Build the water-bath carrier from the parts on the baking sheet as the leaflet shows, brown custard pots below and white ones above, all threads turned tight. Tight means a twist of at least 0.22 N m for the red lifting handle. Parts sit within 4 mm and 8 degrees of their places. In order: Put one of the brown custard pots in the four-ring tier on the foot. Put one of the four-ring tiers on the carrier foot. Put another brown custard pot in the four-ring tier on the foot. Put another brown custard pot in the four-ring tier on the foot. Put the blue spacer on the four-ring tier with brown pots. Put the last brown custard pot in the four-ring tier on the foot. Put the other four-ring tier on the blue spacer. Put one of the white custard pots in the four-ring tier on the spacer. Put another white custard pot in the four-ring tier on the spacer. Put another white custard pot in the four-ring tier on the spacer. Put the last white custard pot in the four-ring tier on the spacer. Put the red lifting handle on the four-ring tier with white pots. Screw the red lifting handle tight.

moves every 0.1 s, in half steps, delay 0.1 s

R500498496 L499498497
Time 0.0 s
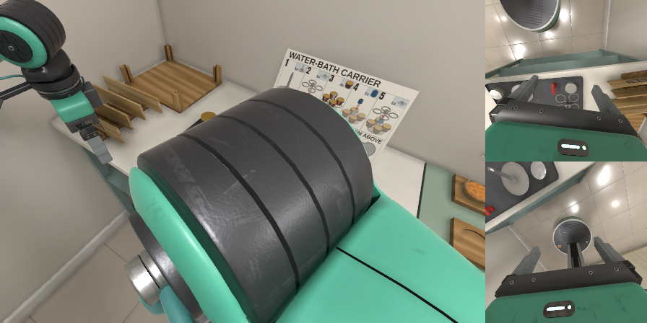C551 R503576263500600499566500425110e562536191 L430594335499600500435500576110e338545320

B504501504
B514502516
B528505531
B540507544
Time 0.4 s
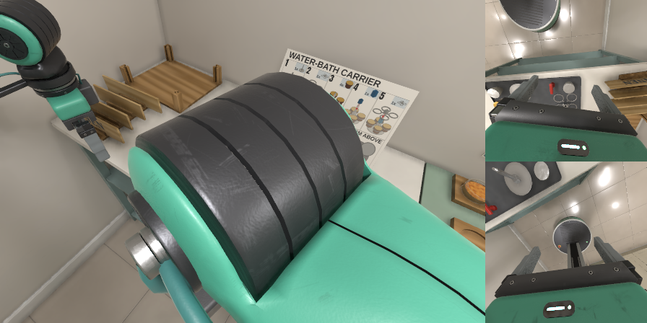C551 R503576267500600500568500427110e563536195 L427594337499600500433500574110e337545321

B548509553
B551510557
R497498497 B550510556
B544509550
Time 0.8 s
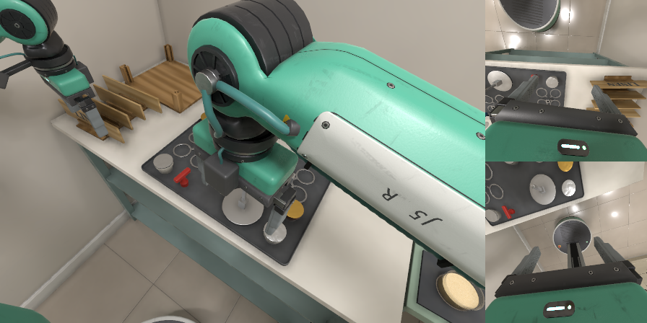C551 R503577296499600499579500438110e572537231 L418595354499600499422500563110e331545322

B535507540
B522504525
B509502511
hold
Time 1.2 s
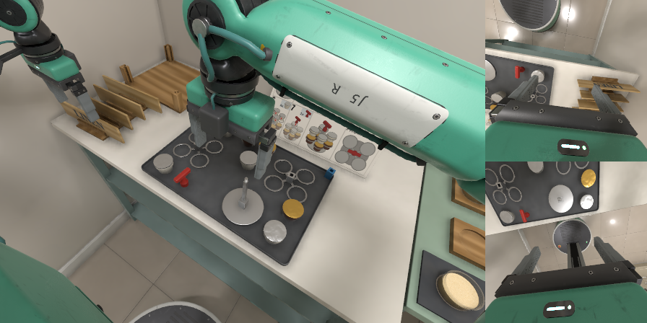C551 R499577314500600499585499447110e576536261 L409595363499600499416500554110e325546321

hold
hold
hold
hold
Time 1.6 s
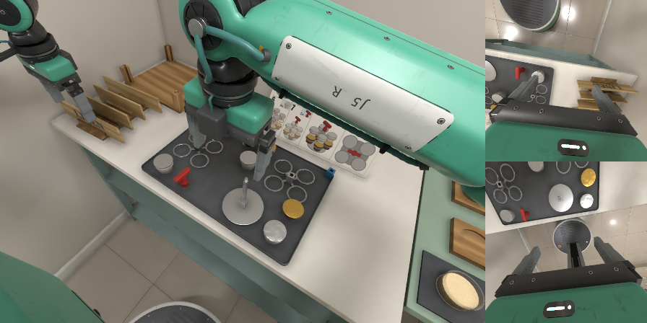C551 R499576312500600499585500447110e576536261 L408594361499600499416500554110e325545321

hold
hold
hold
hold
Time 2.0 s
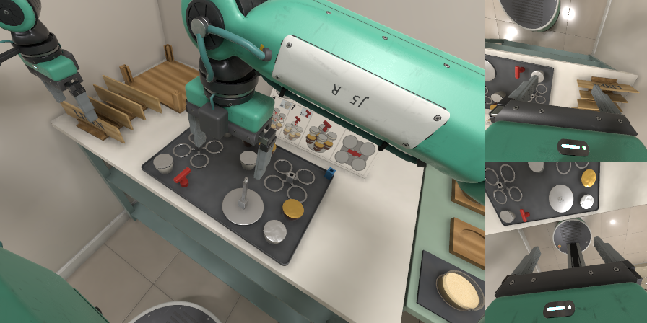C551 R499576313500600499585500447110e576536261 L408594362499600499416500554110e325545321

hold
hold
L497498497500498500500
L495498498501496498500
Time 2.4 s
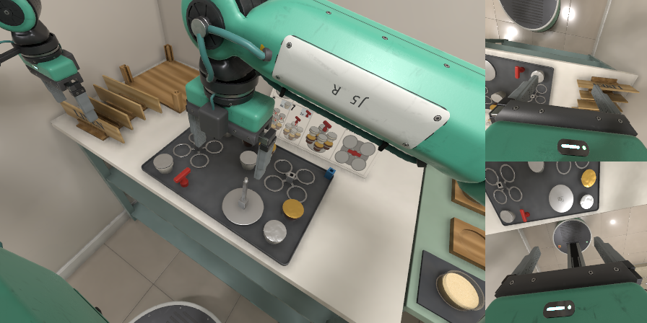C551 R499577313500600499585500447110e576536261 L408595362499600499416500554110e325545321

L491500500501494498500
L488504503501492498500
L485506504499490497500e487518494
L482508505500486496500e485526494
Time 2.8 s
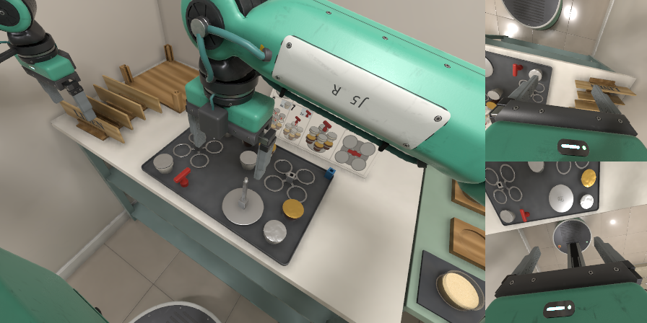C551 R499576313500600499585500447110e576536261 L406595363501600499413501550110e323548321

L482508505500486496500e485532495
L482512505500484496500
L484514506498484495500
L486516507498484495500e488548503
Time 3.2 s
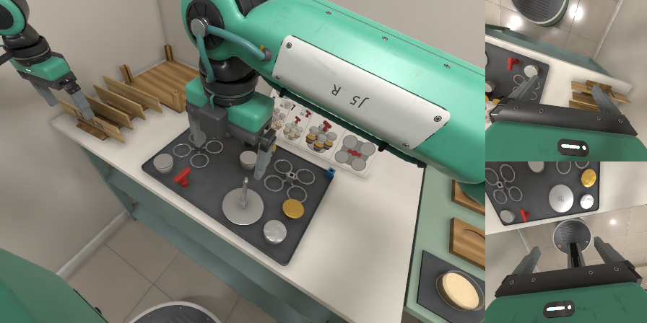C551 R499577313500600499585500447110e576537261 L402598365505600499408505540110e320555320

L490520509498484495500e490556509
L496522509498484495500e494556513
L501522507496486494500e501558518
L508522508497488497500e505560524
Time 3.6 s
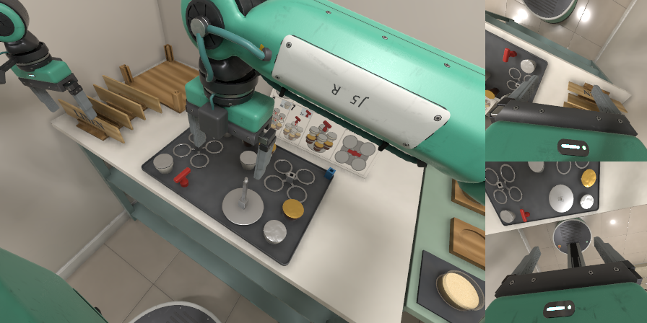C551 R499576313500600499585500447110e576536261 L401603367509600498405510529110e318565320

L514520508497488497500e511562533
L522520510496488498500e517558536
L528516510498490499500
L531516509500492500500
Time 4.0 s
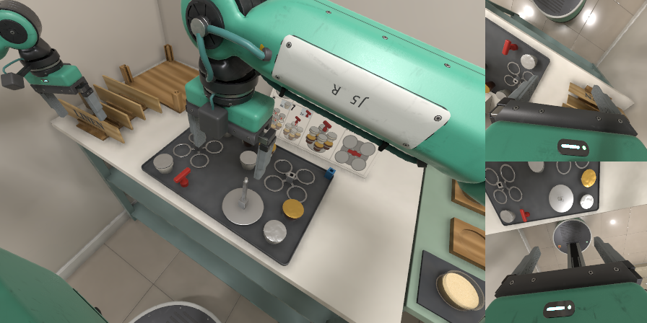C551 R499576313500600499585500447110e576536261 L404607370512599496403513520110e320577326

Re499502502 L535510509502494501500e530536542
L537506510501496503500e533528545
L541500511503496503500e538520547
L542500510503496503500e536514542
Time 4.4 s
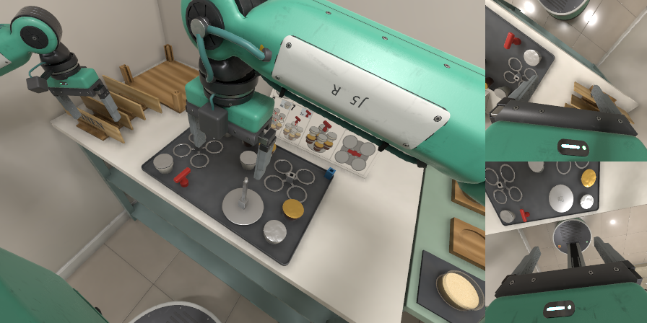C551 R499576313500600499585500447110e576536261 L412610372511599497402511516110e326584334

L539496506504496506500e535504540
L537492505506498507500e539498541
L534490506508498508500e537494536
L531488505507498505500e532492532
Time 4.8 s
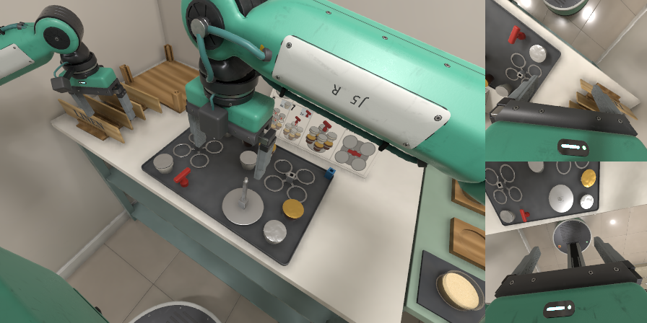C551 R499577313500600499585500447110e576536261 L420609375506600500401506514110e333585342

L528488506507498505500e530490526
L523488503507498505500e526492525
L519488502507498505500e522490519
L515490500505498504500e521492518
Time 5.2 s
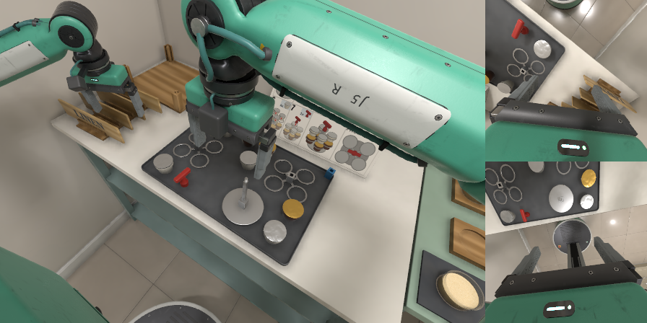C551 R499577313500600499585500447110e576536261 L425607376502600505401502513110e339583348

L513492499504500502500e514492513
L507494499502500501500e510496507
L503494499502500501500
hold
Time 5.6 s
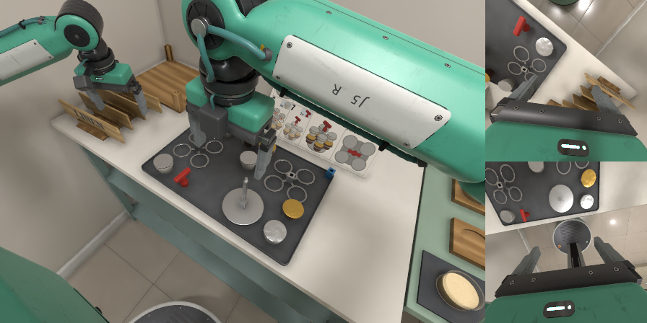C551 R499576313500600499585500447110e576536261 L427606377500600507401500512110e342582350

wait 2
L502498496
L502498495
L503496493
hold
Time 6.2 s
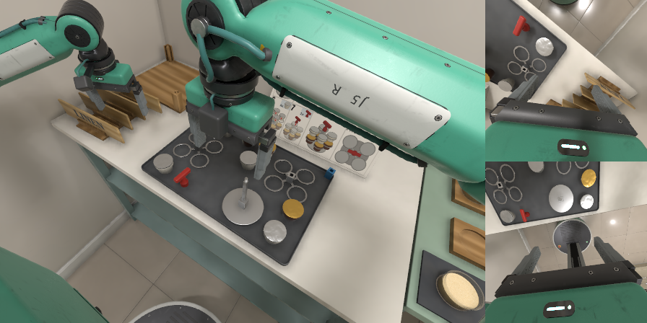C551 R499577313500600499585500447110e576536261 L427606377500600507401499512110e342582350

hold
hold
R514516508497512503460 L517506512500496500466
R532536523494526504460 L535514531502494501500
R554560541491542509460 L560526553502490501500
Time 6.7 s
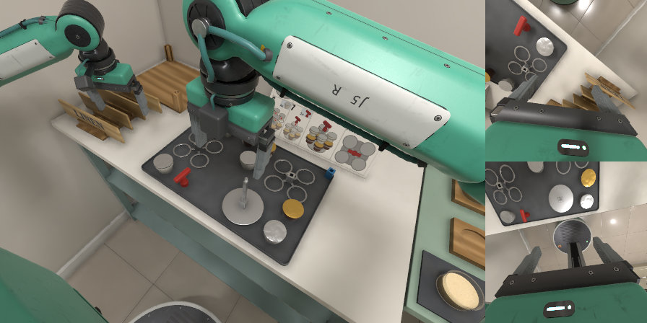C551 R500578314499600498583500444095e576537261 L428606377500600507401500511110e344582351

R566576553490556513468 L578536567503486499500
R574586559489564515500 L587544576503484499500e586516547
R574590561491564516500 L590546579504484500500e592512545
R571590562493564516500 L588546578504486500500
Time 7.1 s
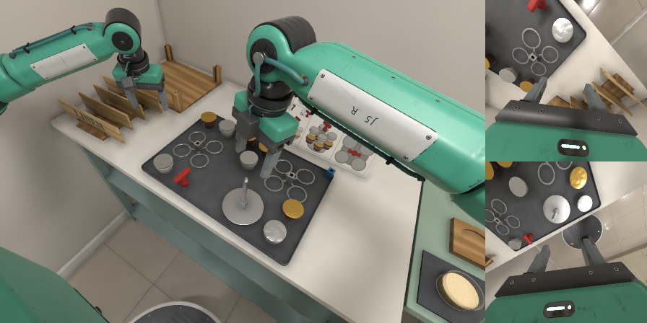C551 R513593325489599493556500417058e583548261 L443614391499600508400499502076e358585360

R571592562495564517500e526566492 L588548578505484498500
R572590565498564519500e524558491 L588550578505484498500
R572594565501564518500 L585556575506486501500
R571596566503564519500 L579558570506486501500
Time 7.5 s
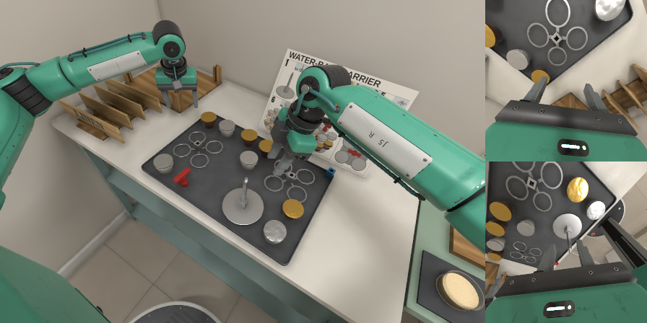C551 R528612339473596496513500401042e589561259 L462625408499599510400500491076e378588367

R568596565503560517500 L568558559504488500500
R564594559506554516500 L547552543503492499500
R554586550508548512500 L526544525503494499500e539510502
R538572537505534509500 L509530509e520508500
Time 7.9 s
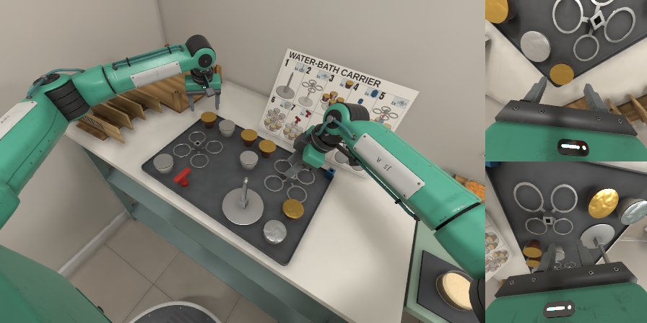C551 R543633353463592512469499405042e592575257 L476638421497599512401499483076e396593370

R523556523505520504500 L502516501
R507534510504510502500 L499508497
R502520501
R499506497
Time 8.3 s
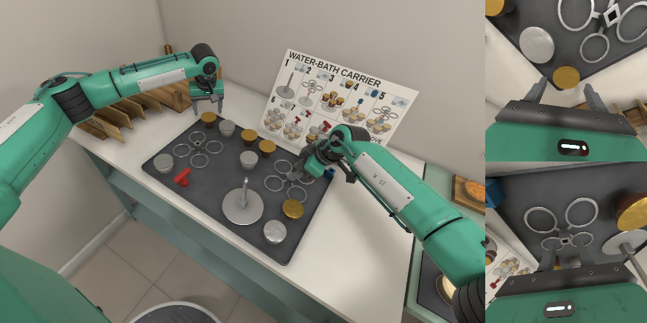C551 R548646359462590521452500412042e593583257 L478643422497599513402499481076e397594370

R499500497
hold
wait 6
R500496496 L498498499
hold
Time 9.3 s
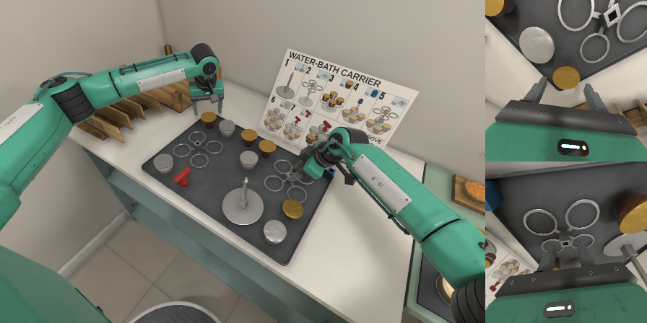C551 R548647359462590521452500412042e593583257 L478643422497599513402499481076e397594370

hold
R499498497
hold
L499498497
R496504500 L500504496
R492510503 L501512494
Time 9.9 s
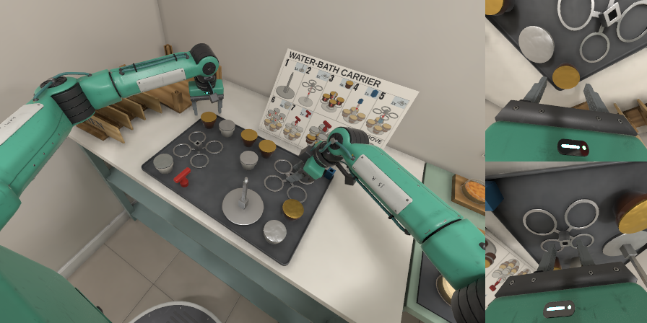C551 R548647359462590521452500412042e593583257 L477643422497599513402500481076e397594370

R495520502 L501522494
R498526499 L500528496
R499524497 L500524496
R499516497 L501514498
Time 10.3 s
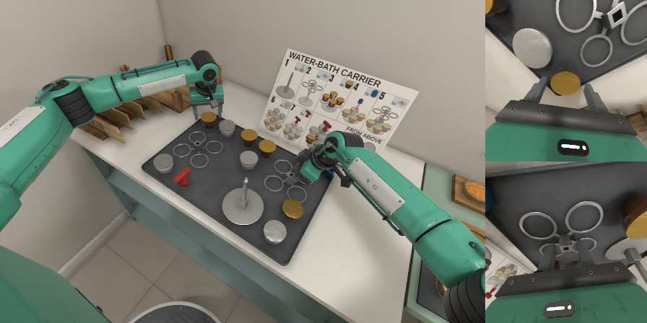C551 R547652359462590521452500412042e592585258 L478648422497599513402499481076e397596370

R499508497 L501506498
L499502497
hold
R501498498500500500471 L499498497500502500478
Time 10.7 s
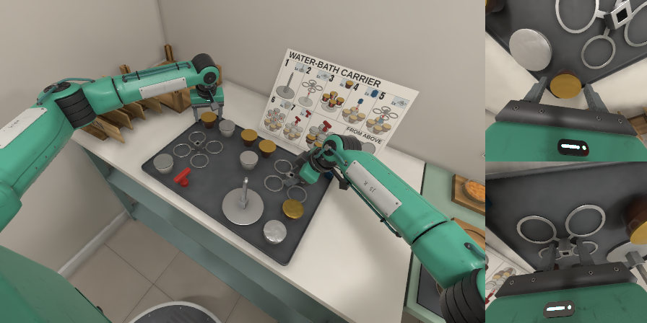C551 R547654359462590521452500412042e592587258 L478650422497599513402500481076e397598369

hold
R499498497
hold
hold
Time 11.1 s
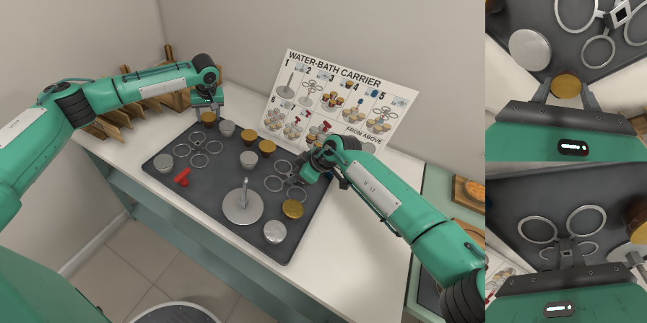C551 R547654359462590521452500412022e592587258 L478650422497599513402499482058e397598369

L499498497502500501495
hold
hold
R499484497
R499468497
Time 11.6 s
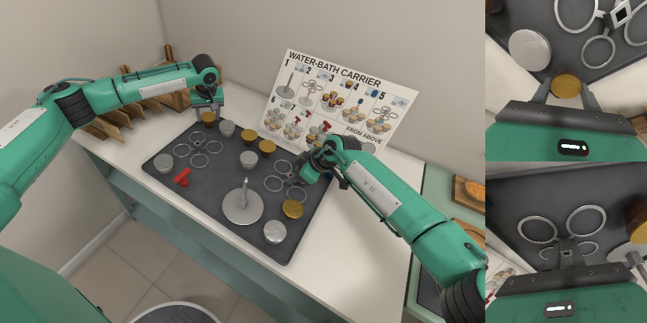C551 R547654359462590521452500412022e592587258 L478650422497599514402499482058e397598369

R495440496e501466503
R489414491
R474388480
R457378468
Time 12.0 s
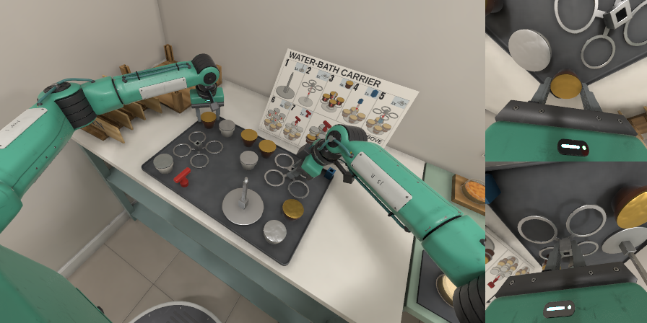C551 R546643359462590521452500412022e593580257 L478650422497599514402499482058e397598369

R440382458502502501500
R426392450501504503500
R413408440499504502500e498440486
R405424434500504500500
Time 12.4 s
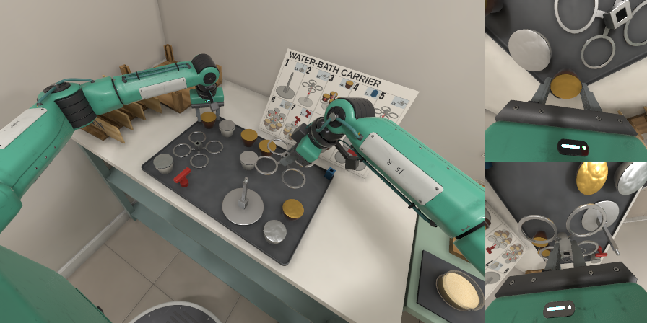C551 R534619351462590522450501413022e594567253 L478650422497599514402499482058e397598369

R400450430500504500500
R406480435
R433512453499502502500
R460534471
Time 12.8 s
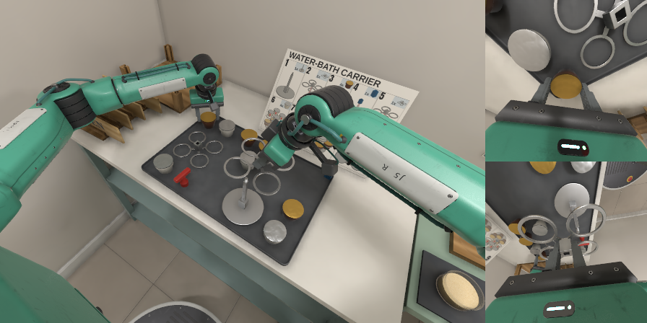C551 R514608337463590523448501415022e593557250 L477650422497599514402499482058e397598369

R486534487
R495520496
R501508498 L501498498
hold
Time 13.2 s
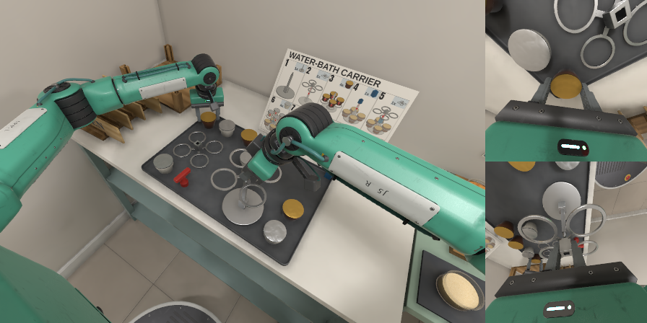C551 R509614333462590523448500415022e593559251 L478650422497599513402499482058e397598369

hold
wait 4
R499500497
R499506497
R499514497
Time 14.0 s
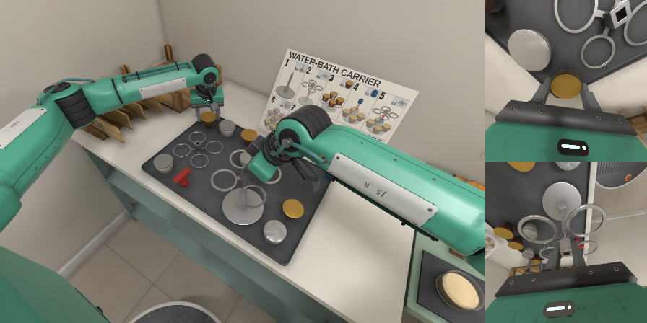C551 R509615333462590523448500415022e593559252 L478650422497599514402499482058e397598369

R499520497e501506503
R499522497
R499522497
R499524497
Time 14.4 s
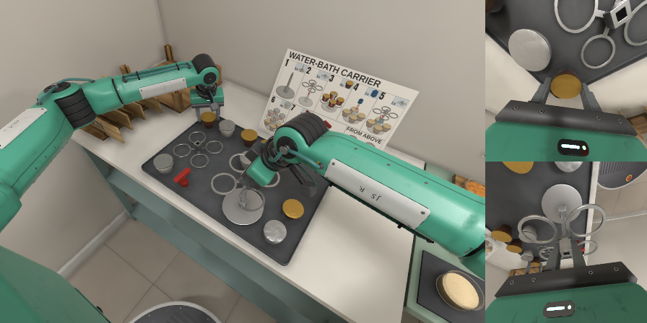C551 R509620334462590523448500415022e593560252 L478650422497599514402499482058e397598369

R501530498
R500550496
R500566496
R500572496
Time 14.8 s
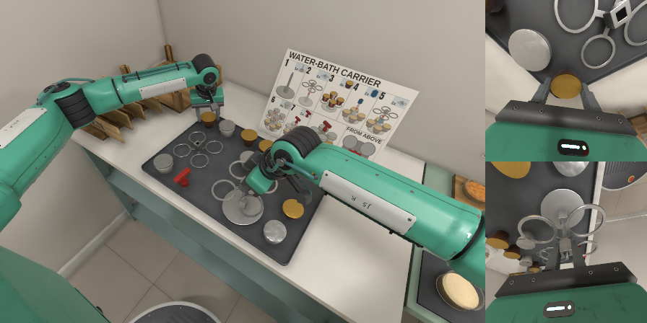C551 R509629334462590523447500415022e593564253 L478650422497599514402499482058e397598369

R502570496e496534514
R502554496
R500534496
R502518496
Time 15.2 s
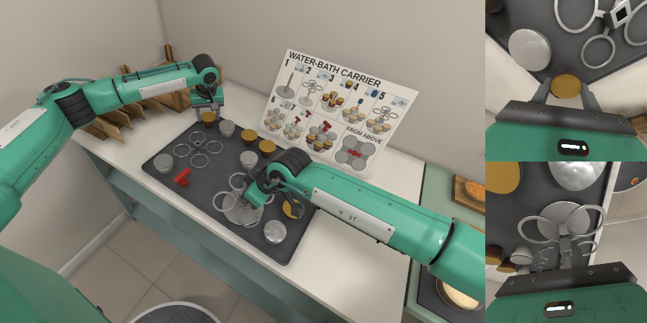C551 R509642334462590523448500415022e593571255 L478650422497599514402499482058e397598369

R502508496
R502504496
hold
hold
R501498498
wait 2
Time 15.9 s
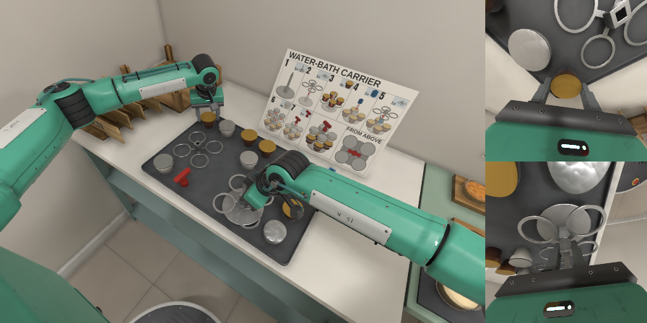C551 R509643334462590523448500415022e593572255 L478650422497599514402499482058e397598369

hold
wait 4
R499500497500500500514
R499502497
R500504496
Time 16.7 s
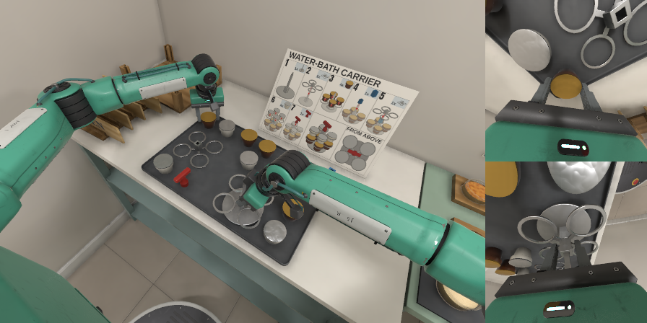C551 R509644334462590523448500415036e593572255 L478650422497599514402499482058e397598369

hold
R501500498
hold
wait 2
R504486495 L499486497
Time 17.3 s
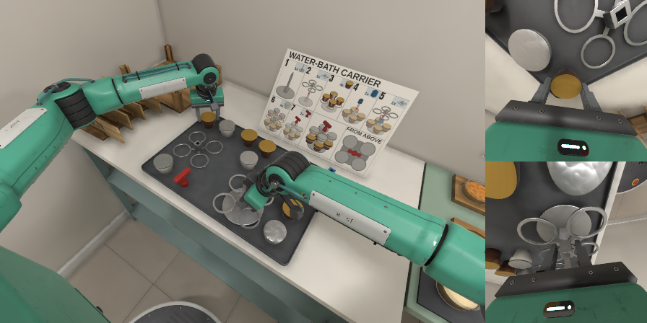C551 R509644334462590523448500415036e593573255 L478650422497599514402499482058e397598369

R513474490501498498500 L499470493
R531462483497488492500 L497452472500510500500
R554458478493472486540 L495442443500524500500
R587462477489450471500 L494440410500542500500
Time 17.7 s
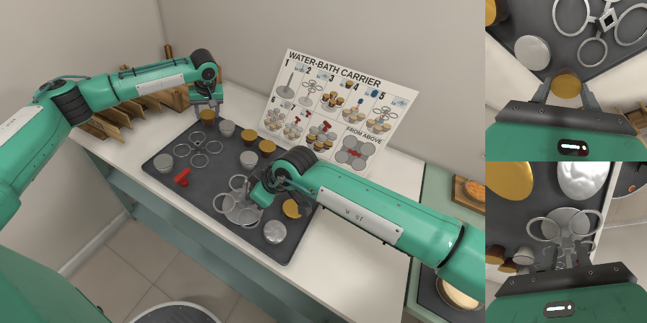C551 R514639332464591519453500412036e594570253 L477643418497599514401499487058e396596370

R608474478487432459500 L495450382500554500500
R614490480490426454500e491468505 L499460368500562500500e459490495
R604506487495432456500e492474503 L506466363497564501500e469488495
R576520492499450467500 L515472362497564501500e487492499
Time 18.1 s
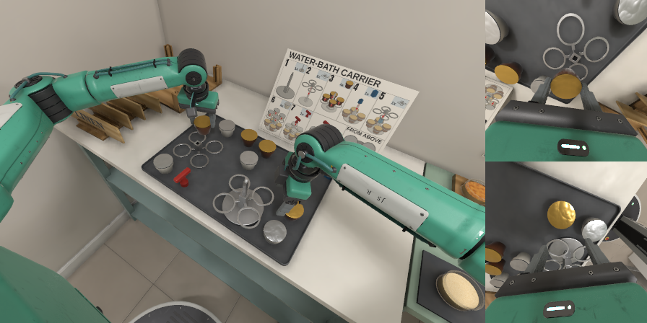C551 R536635328487599501499501400076e595564251 L476634394503599514404500527058e385593368

R546530494501468478500 L522476361499566502500
R523528497500484489500 L533480361500566500500
R507520499 L539484362498568499500
R501510498 L546492365497566501500
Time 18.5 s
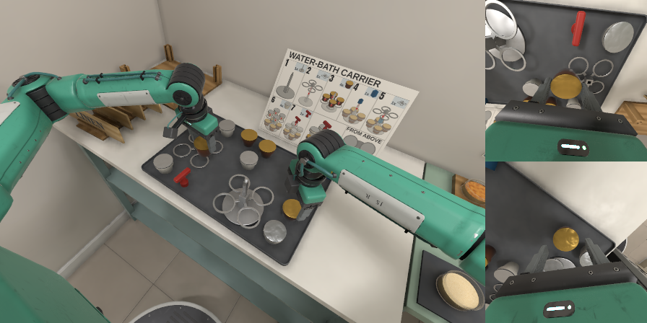C551 R544640327500600500520500402076e594563251 L482629366509599511426499568058e385592369

L553496366497566501500e575502509
L557504376500562500500
L554512393500554500500
L542526420498540499500
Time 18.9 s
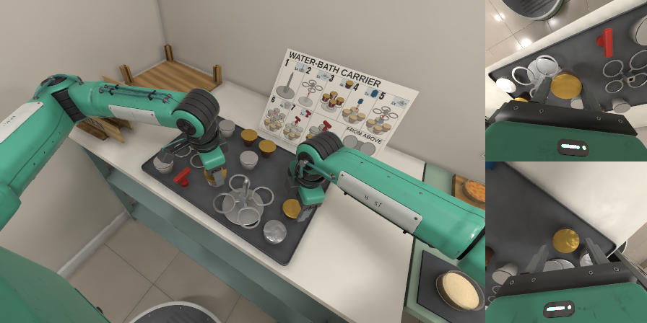C551 R545641327500600500519500402076e594564251 L492629339512599505465499594058e399593370

L528530451498526499500
L512526479
L501518492
hold
